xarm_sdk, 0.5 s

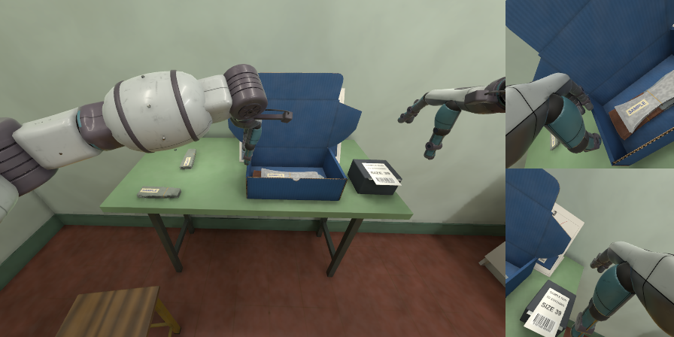R 769 -440 1005, 26 0 -96, 96 0 26, 119, tips 21 -14 152, 30 130 154, 6 130 154. L 794 35 917, 3 12 -99, -100 4 -2, 54, tips 21 -22 153, 30 -95 155, 6 -96 154. Base. Head 2 37. Camera 262 3 1253, 80 3 -60, 3 -100 0
right.set_servo_cartesian([768.6, -440.5, 1005.1, 164.7, -0.3, 89.8])
right.set_gripper_position(850)
right.move_thumb(21.3, -13.6, 151.9)
right.move_index(29.9, 129.6, 153.6)
right.move_middle(5.8, 130.3, 154.5)
left.set_servo_cartesian([794.3, 35.2, 917.1, -178.7, 6.8, -92.0])
left.set_gripper_position(384)
left.move_thumb(21.4, -21.5, 153.2)
left.move_index(29.9, -95.3, 154.7)
left.move_middle(6.0, -96.2, 154.4)
base.move(0.0, 0.0, 0.0)
head.move(2.0, 36.9)

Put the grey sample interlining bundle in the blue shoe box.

right.set_servo_cartesian([768.6, -440.5, 1004.8, 164.8, -0.2, 89.8])
right.move_thumb(21.2, -13.5, 151.9)
right.move_index(30.0, 129.5, 153.6)
right.move_middle(5.7, 130.2, 154.5)
left.set_servo_cartesian([781.7, 157.4, 903.8, -179.4, 4.3, -91.7])
left.set_gripper_position(371)
left.move_thumb(21.3, -21.9, 153.1)
left.move_index(30.2, -93.3, 154.7)
left.move_middle(6.0, -94.7, 154.4)
base.move(0.0, -0.1, 0.0)
